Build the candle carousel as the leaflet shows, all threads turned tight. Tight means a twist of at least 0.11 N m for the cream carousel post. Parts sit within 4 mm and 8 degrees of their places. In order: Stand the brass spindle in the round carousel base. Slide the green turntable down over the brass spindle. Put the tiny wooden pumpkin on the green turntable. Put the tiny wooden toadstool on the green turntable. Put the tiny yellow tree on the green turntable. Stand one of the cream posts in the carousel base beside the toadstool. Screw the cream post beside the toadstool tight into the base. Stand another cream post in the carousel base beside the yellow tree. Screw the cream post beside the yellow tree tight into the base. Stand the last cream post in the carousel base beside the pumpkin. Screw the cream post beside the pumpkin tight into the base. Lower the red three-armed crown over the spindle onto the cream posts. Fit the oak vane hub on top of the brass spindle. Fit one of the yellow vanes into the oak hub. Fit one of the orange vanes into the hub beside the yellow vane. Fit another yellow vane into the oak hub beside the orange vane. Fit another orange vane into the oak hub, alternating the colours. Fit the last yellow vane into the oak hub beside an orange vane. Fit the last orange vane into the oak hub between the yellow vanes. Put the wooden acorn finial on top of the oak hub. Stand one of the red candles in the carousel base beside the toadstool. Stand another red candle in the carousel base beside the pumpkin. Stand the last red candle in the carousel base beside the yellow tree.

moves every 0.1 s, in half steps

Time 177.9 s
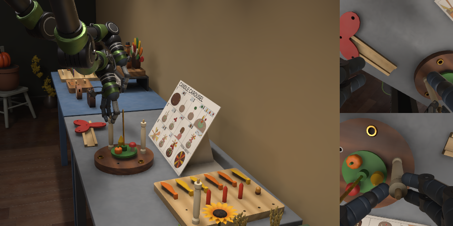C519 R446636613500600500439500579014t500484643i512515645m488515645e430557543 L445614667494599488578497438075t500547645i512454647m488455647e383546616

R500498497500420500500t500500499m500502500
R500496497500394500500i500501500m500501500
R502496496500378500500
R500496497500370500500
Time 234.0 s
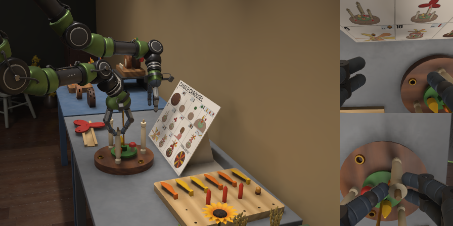C519 R457636581499600500403499476014t500484645i512514646m488516646e388568507 L488630644500600497519497402075t500547645i512454647m488455647e411555620

R501496496500628498500t500515493i500489495m500488495
R499496496500632498500t500513495i500490497m500489496
R499494496500632498500
R497494495500628498500t500509497i500493498m500492498
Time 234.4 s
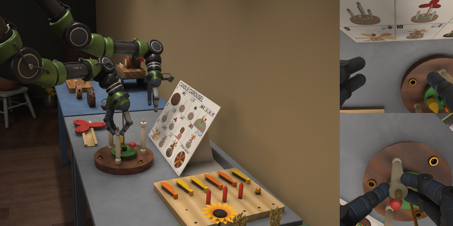C519 R457636581499600501416499554012t500485644i512514646m488515646e394563518 L488630644500600497519497402075t500547645i512454647m488455647e411555620

R496496497498616500500t500503499i500497499m500497499
R496496497498594500500t500500499i500500499m500500499
R498498498498532500500t500499500i500502500m500501500
R498498500500468500500t500498500i500502500m500502500
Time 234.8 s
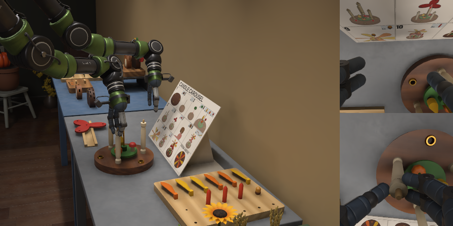C519 R457636581500600500447500585016t500483644i512516646m488517646e400555527 L488630644500600497519497402075t500547645i512454647m488455647e411555620

R498498500502414500500
R498496498500386500500
R501496496500372500500t500500499i500500499
R500498498500368500500
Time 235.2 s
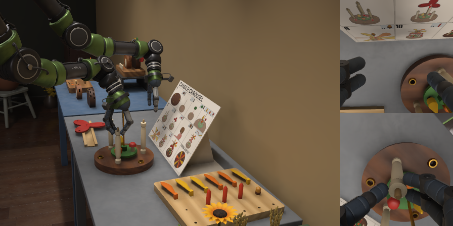C519 R457635581499600500405499531018t500482644i512516645m488518646e393563517 L488630644500600497519497402075t500547645i512454647m488455647e411555620

R502498500500368498500
R500500502502372498500t500496502i500503502m500501501
R500500500502384498500t500501500i500499500m500497499
R498500498502408498500t500508498i500493499m500492498
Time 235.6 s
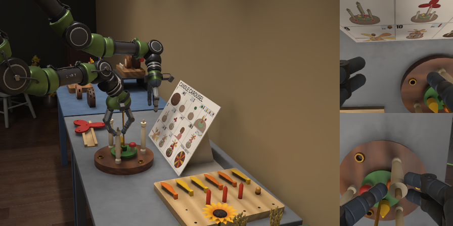C519 R457636581499600500410499456019t500481644i512517646m488517646e389568507 L488630644500600497519497402075t500547645i512454647m488455647e411555620

R498498498502468498500t500519492i500485494m500485494
R497498495500532498500t500498501i500501500m500500501
R499498496500586500500t500506498i500494498m500494498
R501496496500614500500t500516493i500488495m500487495
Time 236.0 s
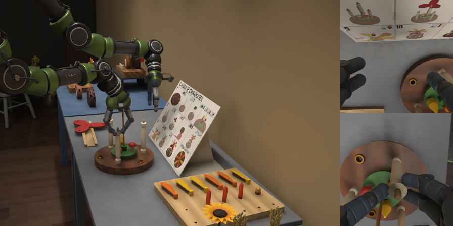C519 R457636581499600500403499476013t500484644i512514645m488514646e388568507 L488630644500600497519497402075t500547645i512454647m488455647e411555620

R501498496500628498500t500519492i500486495m500485494
R501496496498632498500t500513495i500491497m500489496
R499496496498632498500i500490497
R497496495498630498500t500510497i500492498m500491497
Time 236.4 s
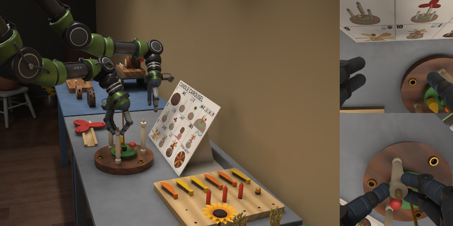C519 R457636581500600500416499554012t500485643i512514645m488514646e394562518 L488630644500600497519497402075t500547645i512454647m488455647e411555620

R497498495500618498500t500503499i500497499m500497499
R496498497500594500500t500500499i500501500m500501500
R496498497500532500500t500498500i500502500m500502500
R498498500500466502500
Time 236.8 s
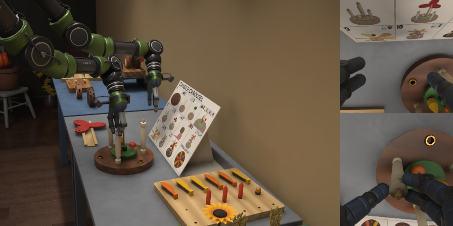C519 R457636581500600500447500585016t500483644i512516646m488516646e400556527 L488630644500600497519497402075t500547645i512454647m488455647e411555620

R498498498500414500500t500499500
R500496498500386500500
R501498496500372498500i500500499
R500498498500368498500
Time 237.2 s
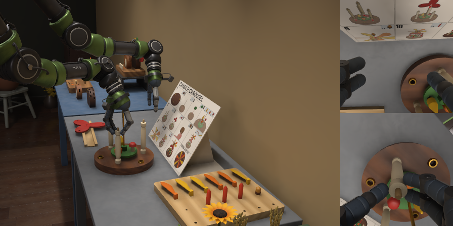C519 R457636581499600500405499531017t500482644i512516645m488517646e393563517 L488630644500600497519497402075t500547645i512454647m488455647e411555620

R500498500500368498500
R500498502500372498500t500496502i500503502m500501501
R500498502502384498500t500501501i500500501m500498500
R498500500502408498500t500507498i500495499m500494498
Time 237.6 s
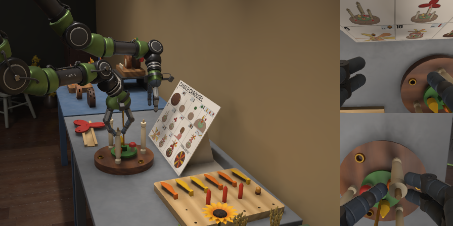C519 R457636581499600499410499457019t500481645i512518646m488516646e388568507 L488630644500600497519497402075t500547645i512454647m488455647e411555620

R498498498502468498500t500518493i500486495m500486495
R499500496502532500500t500523488i500481492m500480492
R499498496500586500500t500520491i500484494m500483493
R501496496500614500500t500517493i500487496m500485495
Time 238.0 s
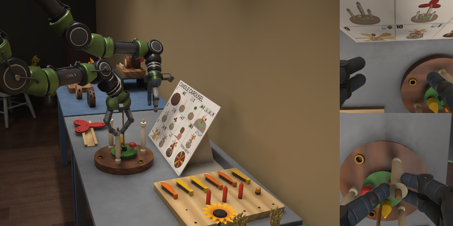C519 R457636581499600500403499476011t500485643i512514645m488513645e389568507 L488630644500600497519497402075t500547645i512454647m488455647e411555620

R501496496500628498500t500510496i500493498m500491497
R499496496500632498500t500510497
R499496496498632498500t500508497i500494498m500492497
R497498495498630498500t500507498i500495499m500494498
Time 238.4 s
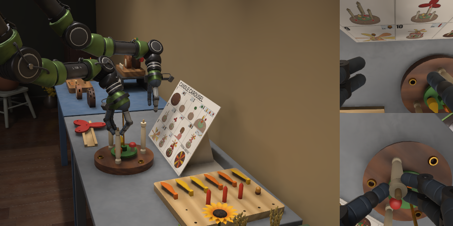C519 R457636581499600501416499554012t500484644i512514646m488514646e394562518 L488630644500600497519497402075t500547645i512454647m488455647e411555620

R497498495498618500500t500503499i500498499m500498499
R497498495498592500500t500500499i500501500m500501500
R496500497498532500500t500498500i500502500m500502500
R498500500500468500500t500498500i500503500m500502500
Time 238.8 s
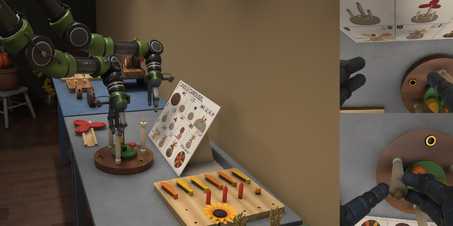C519 R457636581500600500447500585016t500483644i512516646m488516646e400555527 L488630644500600497519497402075t500547645i512454647m488455647e411555620

R498498498502414500500i500502500
R499496496502384500500
R501496496500372500500
R502496498500370498500
